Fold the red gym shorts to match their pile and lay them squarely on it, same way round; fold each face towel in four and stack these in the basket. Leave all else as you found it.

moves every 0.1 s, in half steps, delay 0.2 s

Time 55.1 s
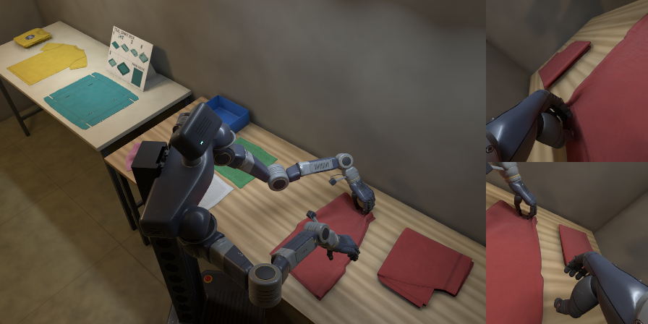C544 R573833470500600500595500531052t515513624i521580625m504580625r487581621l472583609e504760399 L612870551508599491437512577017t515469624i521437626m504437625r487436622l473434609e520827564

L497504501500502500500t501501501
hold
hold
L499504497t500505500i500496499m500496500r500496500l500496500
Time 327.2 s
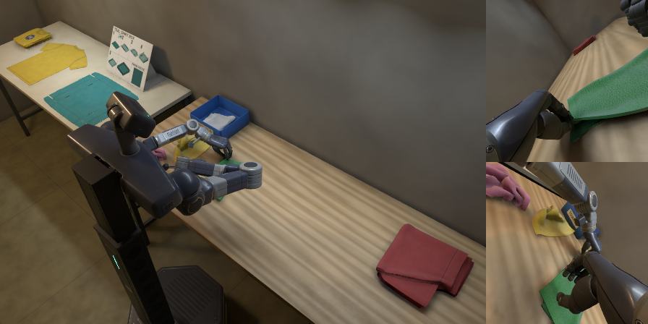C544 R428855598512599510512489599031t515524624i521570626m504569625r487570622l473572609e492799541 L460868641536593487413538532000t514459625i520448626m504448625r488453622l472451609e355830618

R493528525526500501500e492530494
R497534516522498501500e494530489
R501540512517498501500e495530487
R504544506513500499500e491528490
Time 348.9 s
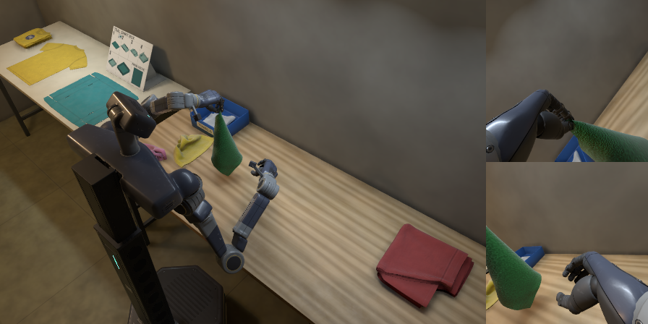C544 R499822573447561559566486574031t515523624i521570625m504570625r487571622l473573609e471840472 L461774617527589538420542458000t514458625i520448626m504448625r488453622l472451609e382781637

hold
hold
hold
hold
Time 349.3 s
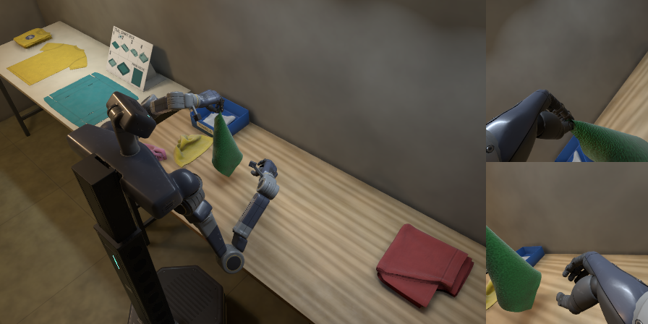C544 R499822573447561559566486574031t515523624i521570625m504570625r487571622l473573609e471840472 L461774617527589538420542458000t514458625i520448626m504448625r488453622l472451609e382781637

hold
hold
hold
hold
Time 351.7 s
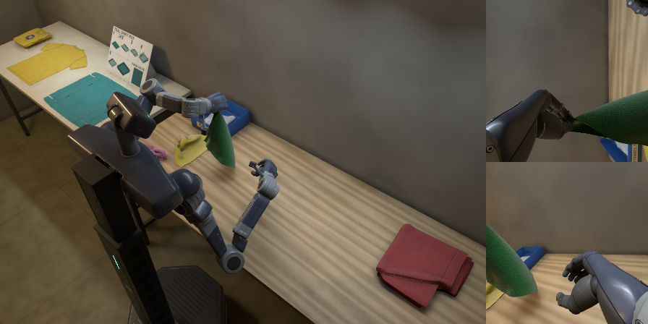C544 R500822573447561559566486574031t515523624i521570625m504570625r487571622l473573609e471840472 L460774621485561578403507476000t514459625i520448626m504448625r488453622l472451609e390755630

L497500503515502515500
L497500503513502515500
L496500500511502514500
L496500500510502511500
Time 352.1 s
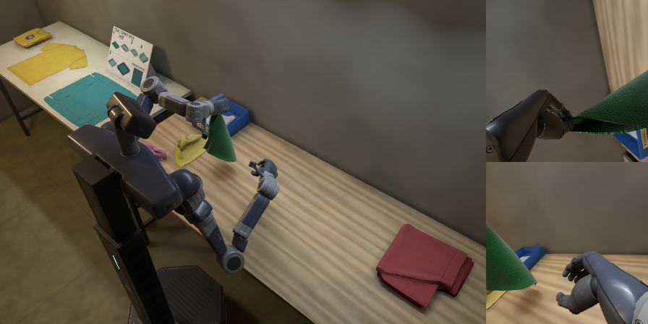C544 R499822573447561559566486574031t515523624i521570625m504570625r487571622l473573609e471840472 L460773622478549585403496477000t514459625i520448626m504448625r488453622l472451609e392752628

hold
hold
hold
hold
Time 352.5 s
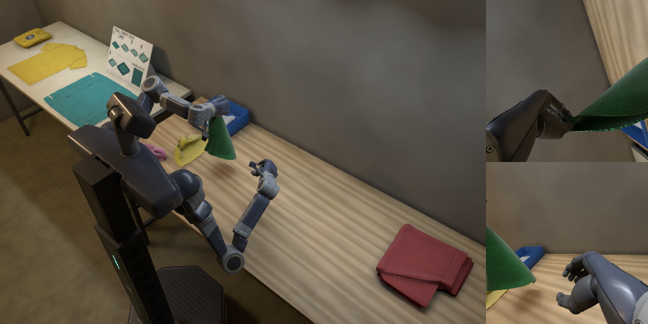C544 R500822573447561559566486574031t515523624i521570625m504570625r487571622l473573609e471840472 L460773622476542588403491478000t514459625i520448626m504448625r488453622l472451609e393751627

hold
hold
hold
hold
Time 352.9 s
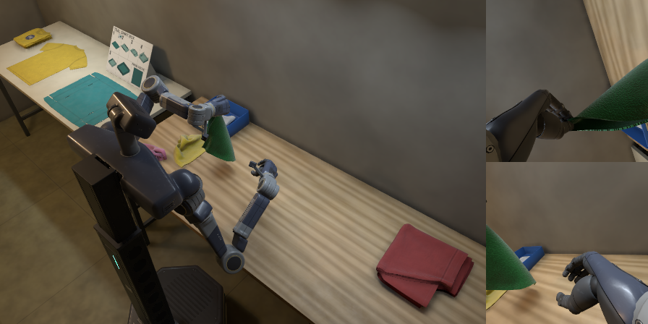C544 R499822573447561559566486574031t515523624i521570625m504570625r487571622l473573609e471840472 L460773622476542587403491478000t514459625i520448626m504448625r488453622l472451609e393751627

hold
hold
hold
hold
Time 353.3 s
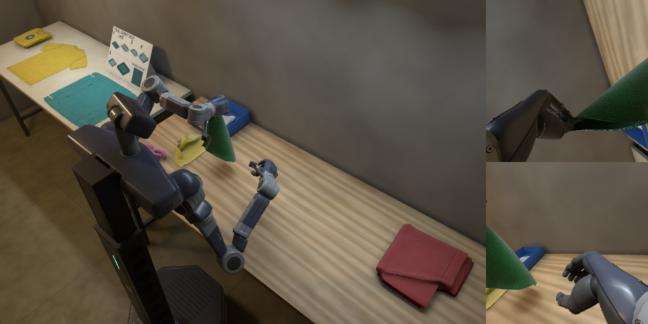C544 R499822573447561559566486574031t515523624i521570625m504570625r487571622l473573609e471840472 L460773622476542587403491478000t514459625i520448626m504448625r488453622l472451609e393751627

hold
hold
hold
hold
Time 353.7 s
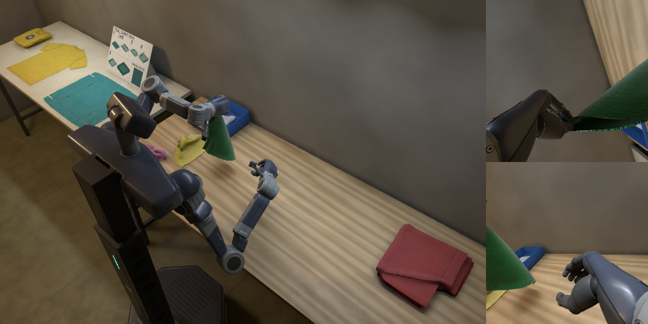C544 R499822573447561559566486574031t515523624i521570625m504570625r487571622l473573609e471840472 L460773622476542587403491478000t514459625i520448626m504448625r488453622l472451609e393751627

hold
hold
hold
hold
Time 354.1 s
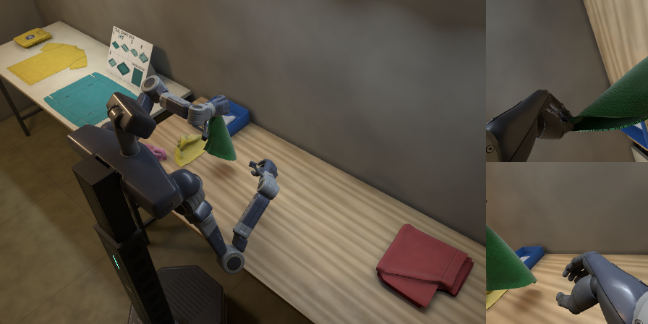C544 R499822573447561559566486574031t515523624i521570625m504570625r487571622l473573609e471840472 L460773622476542587403491478000t514459625i520448626m504448625r488453622l472451609e393751627

hold
hold
hold
hold
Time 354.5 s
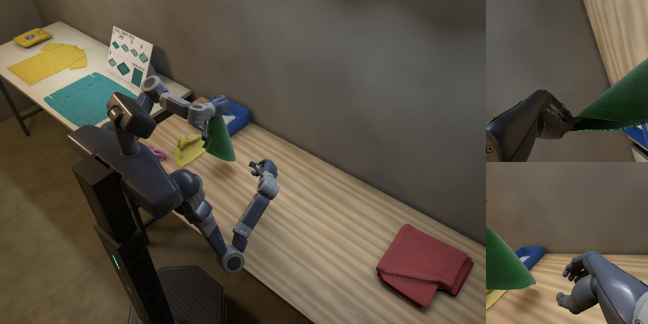C544 R499822573447561559566486574031t515523624i521570625m504570625r487571622l473573609e471840472 L460773622476542587403491478000t514459625i520448626m504448625r488453622l472451609e393751627

hold
R492502499498498495500 L499500502
R487508499495494491500 L501500503500498500500
R487510499496492489500 L500498504
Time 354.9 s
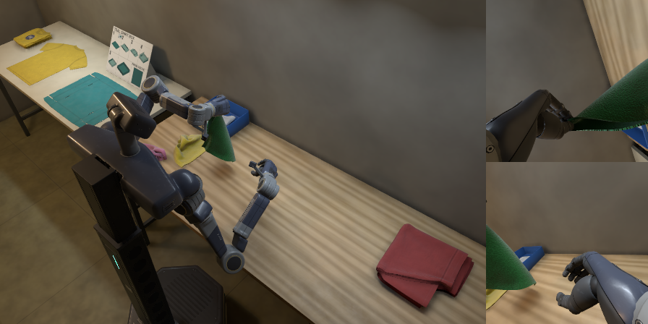C544 R499822573447561559566486574031t515523624i521570625m504570625r487571622l473573609e471840472 L460773622476542587403491478000t514459625i520448626m504448625r488453622l472451609e393751627

R486510498496490489500 L500498504
R483512499494488489500 L500498504500498500500
R480512500493488486500 L499498506
R480512500493488486500 L501500507500498500500
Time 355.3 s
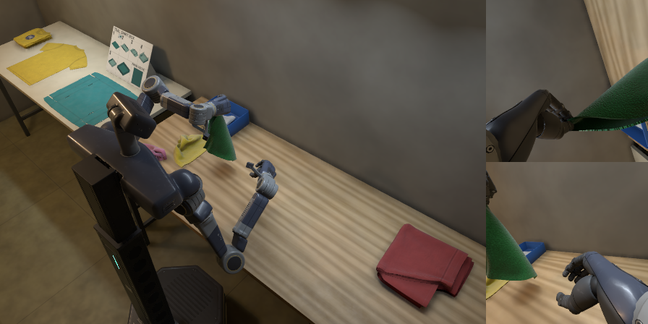C544 R497825573448567553559483579031t515523624i521570625m504570625r487571622l473573609e472840472 L460773623475542587403491477000t514458625i520448626m504448625r488453622l472451609e394751627

R479512502493488486500e513490495 L501500507498498499500
R478512501492486483500 L502498505498498499500
R476512500492486483500 L501498507
R475512502492484483500 L501500507500498500500
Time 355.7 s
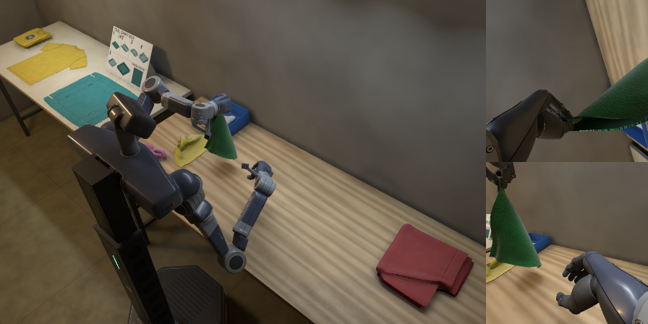C544 R493828573452575544550482585031t515523624i521570625m504570625r487571622l473573609e474838471 L461773625474543586404491475000t514458625i520448626m504448625r488453622l472451609e394751627

R474510504491484481500 L503500508
R472510505491484481500 L505498509498498499500
R471510507491482481500 L503498508498496499500
R470510508491482481500 L503500508
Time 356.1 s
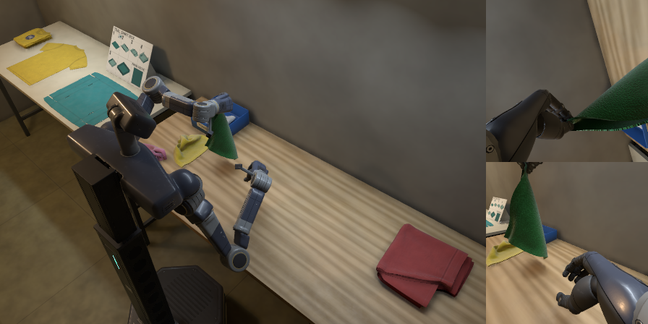C544 R488831573458584534537482591031t515523624i521570625m504570625r487571622l473573609e478836471 L463773627473543586404491474000t514458625i520448626m504448625r488453622l472451609e394752627

R468510508489482480500 L502500510500498500500
R467508509490482478500 L502498510500496500500
R466506511490482478500 L502498510499496497500e501496498
R466506511490480478500 L504498511
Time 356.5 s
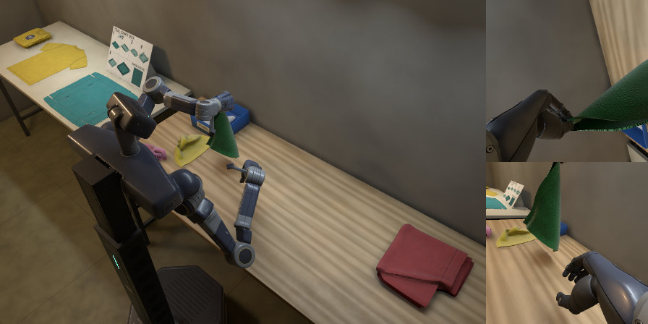C544 R482834574468592522520484597031t515523624i521570625m504570625r487571622l473573609e483833474 L464773629470544585405491471000t514458625i520448626m504448625r488453622l472451609e395752627

R466504513490480478500 L504498511498498499500
R465504515488480477500e544468535 L504498511500496500500
R466504518489480475500e544464539 L505498509500496500500
R465502519491480476500 L505498509
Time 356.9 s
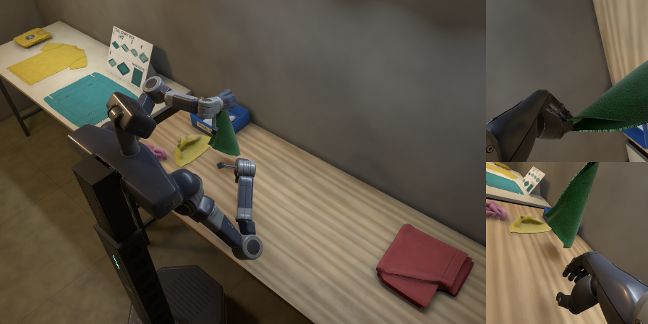C544 R475836577482598510503490599031t515523624i521570625m504570625r487571622l473573609e492827480 L465773631469545583405492469000t514458625i520448626m504448625r488453622l472451609e395752627

R463500519491480476500 L504500511498498499500
R464498521498482475500 L503500512498496499500
R464498521505486474500 L504498511498496499500
R463496519508486473500 L505498509
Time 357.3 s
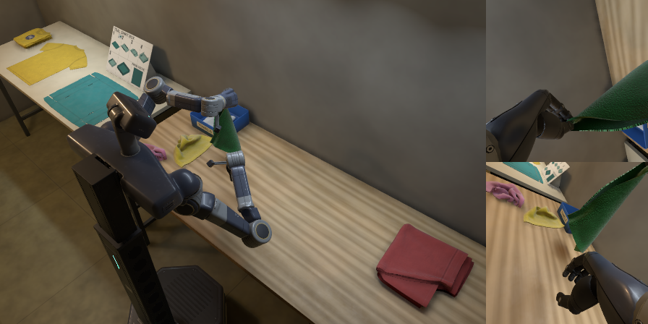C544 R469836581500600502487498599031t515523624i521570625m504570625r487571622l473573609e499820491 L467773634467546582406491467000t514458625i520448626m504448625r488453622l472451609e396752627

R463494519510486472500 L505498509500498500500
R462494520512486473500 L504498511500496500500
R462492522511488474500 L504498511498496499500
R461490524511488474500e506482551 L505498509
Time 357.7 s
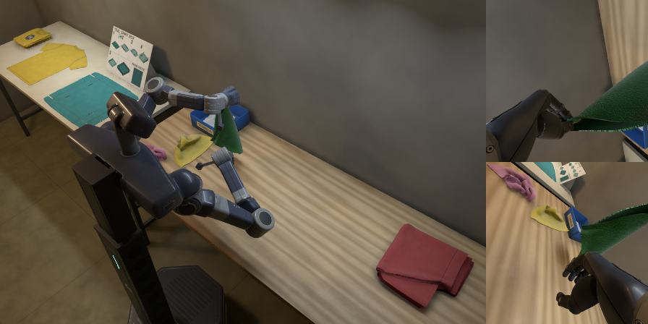C544 R462836586521597510475496597031t515523624i521570625m504570625r487571622l473573609e500818500 L468773636465547581407491465000t514458625i520448626m504448625r488453622l472451609e397753626

R461488524511486474500 L503498508501498498500
R461486524511486474500 L502498510501496498500
R461486524511488474500 L505498509498496499500
R463486523511490476500 L505498509
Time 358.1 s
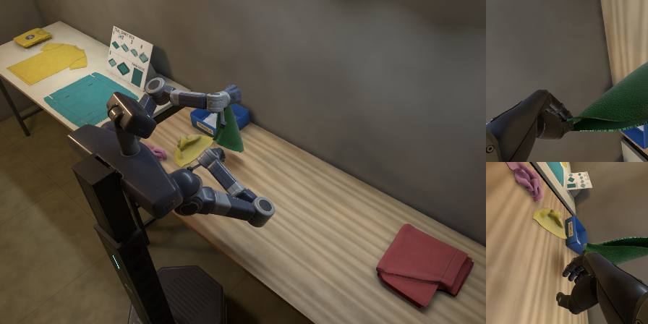C544 R454833592538590521465493593031t515523624i521570625m504570625r487571622l473573609e501814512 L470773639463547580408492462000t514458625i520448626m504448625r488453622l472451609e397753626

R465484524511490476500 L503498508500498500500
R465484524511488476500 L503498508500496500500
R463484523510488478500 L504500506
R466484522509490480500 L504500506498498499500
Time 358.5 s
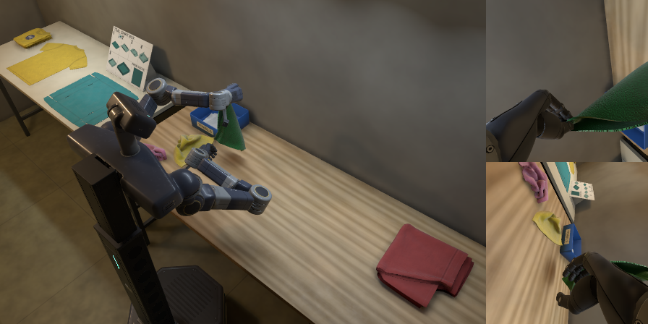C544 R447829598552579532456493589031t515523624i521570625m504570625r487571622l473573609e498810525 L471773641461548579409492460000t514458625i520448626m504448625r488453622l472451609e399753625

R468484523509490480500e486474546 L501498507
R471484522508490482500 L502498505500498500500
R473484521507492484500 L502498505
R474484519507492484500 L505498504500498500500
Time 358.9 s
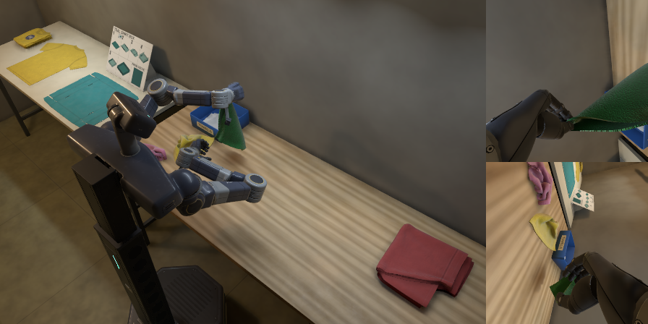C544 R439825604561567542447495584031t515523624i521570625m504570625r487571622l473573609e494805535 L472773643460549577409491459000t514458625i520448626m504448625r488453622l472451609e399754625

R474484519507492484500 L502498505
R477486518507492485500 L502498505498498499500
R477488516506494487500 L501498503
R480488515504494486500 L502498501
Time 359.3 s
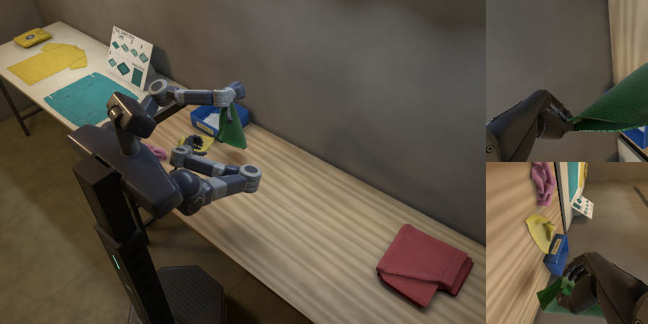C544 R435822609566557549442497581031t515523624i521570625m504570625r487571622l473573609e490802542 L473773644459549577410491458000t514458625i520448626m504448625r488453622l472451609e400754625

R484488512505494489500 L502498501500498500500
R490492507 L500498500e502494496
hold
R499498497500500500500
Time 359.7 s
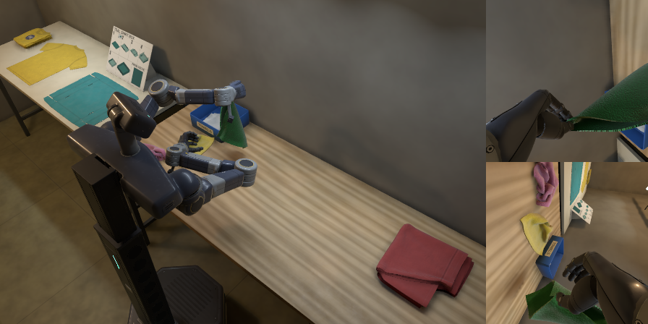C544 R431819612568550553438500579031t515523624i521570625m504570625r487571622l473573609e487800546 L473773645458550576410491456000t514458625i520448626m504448625r488453622l472451609e401754624

hold
hold
hold
R499500497
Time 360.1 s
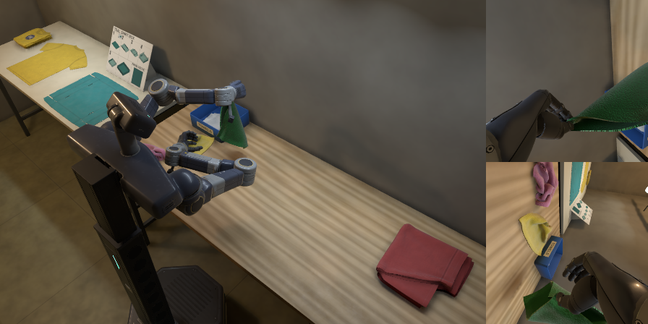C544 R431819612568550553439500579031t515523624i521570625m504570625r487571622l473573609e487799546 L473773645458550576410491456000t514458625i520448626m504448625r488453622l472451609e400753624

R502500496
hold
R499500497
hold
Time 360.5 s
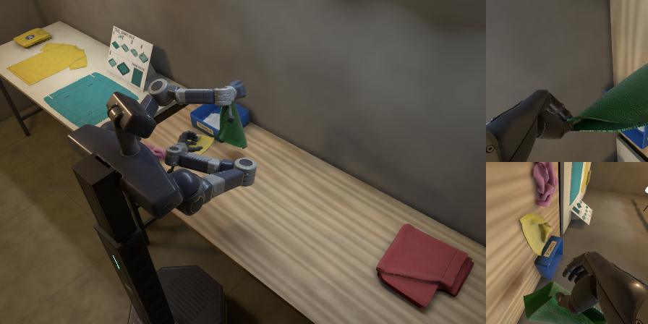C544 R431819612568550553439500579031t515523624i521570625m504570625r487571622l473573609e487800546 L473773645458550576410491456000t514458625i520448626m504448625r488453622l472451609e400753624

hold
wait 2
R506496507502500496500t500504500i500497500m500495500r500495500l500495500
R514494517502500495500
R520494524505500494500t500504500i500497500e514486493
